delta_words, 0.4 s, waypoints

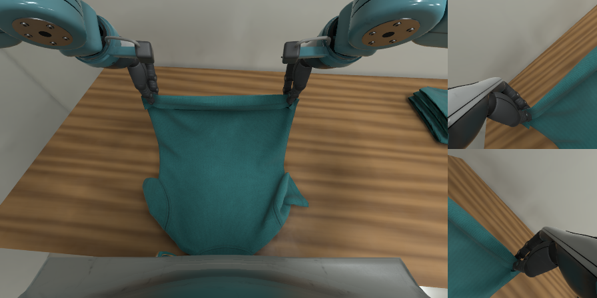R 150 260 306, 0 100 -4, 0 4 100, 0, tips 15 37 125, 21 50 126, 3 46 124. L -164 259 305, 0 100 -4, 0 -4 -100, 0, tips 14 -38 125, 21 -51 126, 5 -49 126. Base. Head 0 58. Camera 464, 0 85 53, 100 0 0

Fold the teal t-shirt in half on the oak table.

R down 37 away 33 tipnear 3t505536481i497477488m503492495 L down 37 away 34 tipnear 3t505462480i498523488m500514492 B500500500
